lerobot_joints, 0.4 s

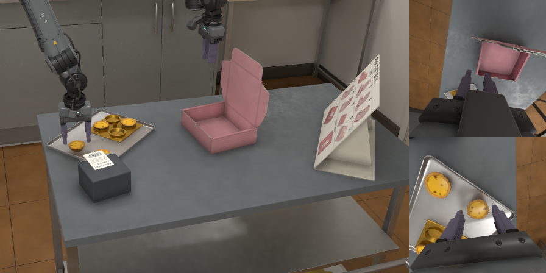R joints -44 49 -27 85 -10 -24 -78, 0 -423 44, 0 -1 -100, -69 -72 0, 63. L joints 4 12 -71 105 61 -100 68, 242 5 240, 0 0 -100, 84 -54 0, 30. Torso joints 738. Base. Camera 1051 -1632 1006, -38 77 -51, 88 47 6
{"right_j1.pos": -44.0, "right_j2.pos": 48.6, "right_j3.pos": -27.4, "right_j4.pos": 85.0, "right_j5.pos": -9.8, "right_j6.pos": -23.8, "right_j7.pos": -78.5, "right_grip.pos": 67, "left_j1.pos": 4.4, "left_j2.pos": 12.3, "left_j3.pos": -71.4, "left_j4.pos": 104.8, "left_j5.pos": 61.2, "left_j6.pos": -99.5, "left_j7.pos": 68.1, "left_grip.pos": 32, "t1.pos": 738.2, "forward.pos": 0.0, "left.pos": 0.0, "turn_left.pos": 0.0}

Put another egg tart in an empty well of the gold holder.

{"right_j1.pos": -43.6, "right_j2.pos": 48.6, "right_j3.pos": -27.5, "right_j4.pos": 84.5, "right_j5.pos": -10.6, "right_j6.pos": -23.6, "right_j7.pos": -78.4, "right_grip.pos": 67, "left_j1.pos": 4.4, "left_j2.pos": 12.3, "left_j3.pos": -71.4, "left_j4.pos": 104.8, "left_j5.pos": 61.2, "left_j6.pos": -99.5, "left_j7.pos": 68.1, "left_grip.pos": 32, "t1.pos": 738.2, "forward.pos": 0.0, "left.pos": 0.0, "turn_left.pos": 0.0}
